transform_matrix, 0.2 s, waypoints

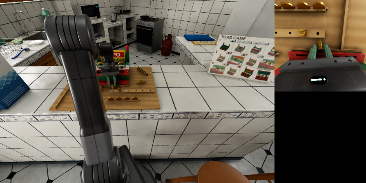R 489 -209 41, -27 12 -96, 42 91 -1, 26. Base. Head -32 42. Camera -97 -45 506, 63 -39 -67, -53 -85 0
matrix: -0.868 0.417 -0.267 0.489 0.401 0.909 0.115 -0.209 0.291 -0.007 -0.957 0.041; gripper: 0.026
base: 0.000 0.000 0.000
head: -0.555 0.734

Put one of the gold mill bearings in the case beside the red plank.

matrix: -0.869 0.417 -0.266 0.488 0.401 0.909 0.115 -0.209 0.290 -0.007 -0.957 0.039; gripper: 0.000
base: 0.000 -0.001 0.000
head: -0.547 0.734
